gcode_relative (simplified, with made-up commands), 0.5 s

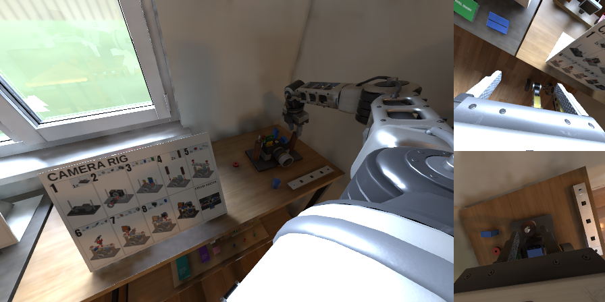R 357 -690 137, -12 -32 -94, -94 35 0, 44. L 392 281 338, 15 0 -99, 0 -100 0, 110. Base. Head -40 41. Camera 104 -54 538, 58 -48 -66, -64 -76 0

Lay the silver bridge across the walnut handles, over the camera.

T1 G91 G1 X0.5 Y0.4 Z2.6
